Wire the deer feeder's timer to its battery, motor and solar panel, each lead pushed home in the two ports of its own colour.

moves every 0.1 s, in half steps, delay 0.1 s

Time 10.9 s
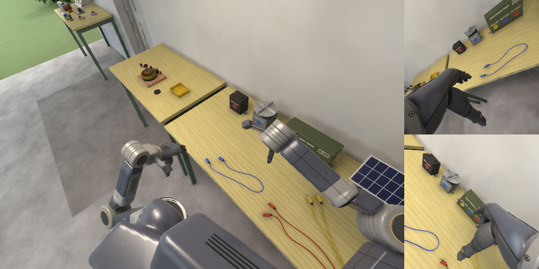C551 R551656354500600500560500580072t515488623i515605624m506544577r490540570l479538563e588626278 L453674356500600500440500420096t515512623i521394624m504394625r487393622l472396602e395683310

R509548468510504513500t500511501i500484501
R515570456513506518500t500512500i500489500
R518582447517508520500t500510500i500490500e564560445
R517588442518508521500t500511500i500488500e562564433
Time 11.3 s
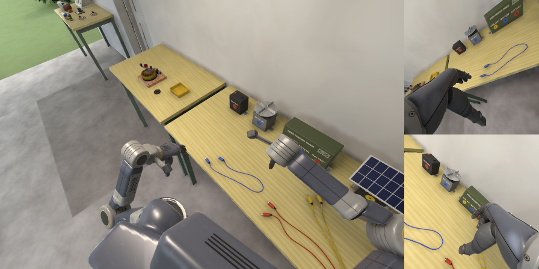C551 R552665349492599506562500578051t515500625i515588625m506543574r490540566l478539559e597634273 L453674356500600500440500420096t515512623i521394624m504394625r487393622l472396602e395683310

R516590441518508521500t500512500i500489500
R516592441518508521500t500511500i500488500
R516592441518508521500t500510500i500495500
R514592442518508521500t500509500i500494500e528588404
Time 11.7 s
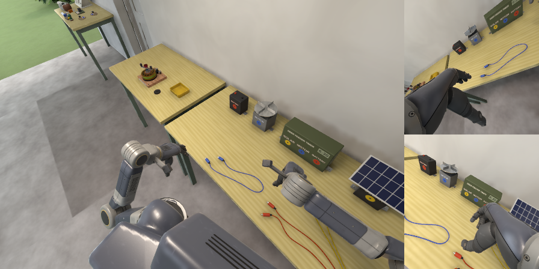C551 R556685337477595521567499574031t515513625i515574626m506543574r490540566l478539559e609651257 L453674356500600500440500420096t515512623i521394624m504394625r487393622l472396602e395683310

R514590442518508521500t500510500i500496500e515586394
R515588444519508518500t500505499i500490498m500500499e502590383
R514586445518508517500t500501500i500498500m499500500e488588377
R511572454516506515500t500504499i500496499m499500500e477568390
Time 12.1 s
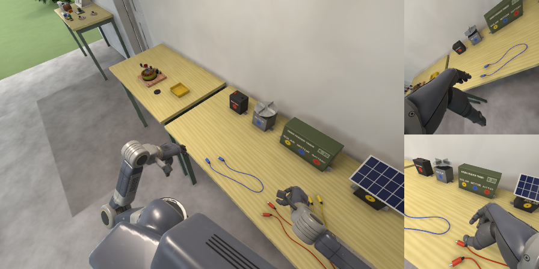C551 R558704325465586536572500570016t515524625i515567625m506543574r490540566l478539559e613671233 L453674356500600500440500420096t515512623i521394624m504394625r487393622l472396602e395683310

R508554467513506510500t501513497i502490497m500500498r500501498l501501498e475548414
R503532480506504505500t500502500i500502500m501500500r500501500l501500500
hold
Rm500500502r500500501
